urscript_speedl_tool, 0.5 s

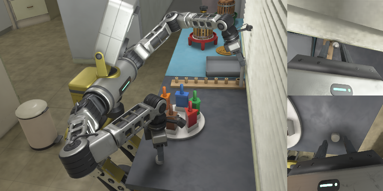R -13 716 708, 0 100 -1, 13 -1 -99, 50. L 404 613 1149, 42 90 -11, -24 0 -97, 36. Base. Camera 765, -5 55 83, 100 10 0

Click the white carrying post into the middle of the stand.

speedl(in_tool([0.000, 0.000, 0.000, 0.00, 0.00, 0.00]), a=5) # right
rq_move(139) # right
speedl(in_tool([0.000, 0.000, 0.009, 0.00, 0.00, 0.00]), a=5) # left
rq_move(255) # left
set_base([0.000, 0.000, 0.000])
